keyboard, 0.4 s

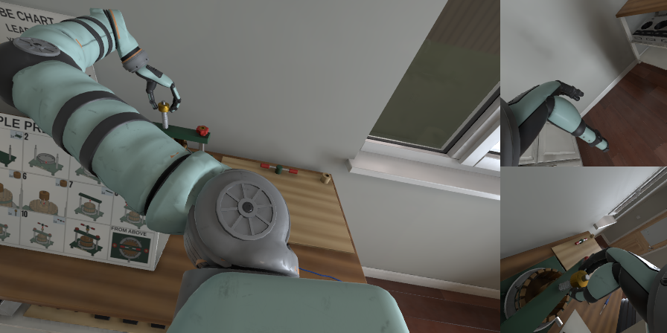R -203 290 589, 0 100 0, 99 0 15, 32, tips 12 17 104, 18 62 105, 3 62 105. L -351 272 -453, 0 100 0, 100 0 -9, 81, tips 13 10 103, 18 -89 104, 3 -89 105. Base. Head -85 38. Camera 1345, 10 62 78, 99 -17 0

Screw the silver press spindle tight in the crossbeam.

R> a1 s2 q43 z2 index 0 1 0 L> s1
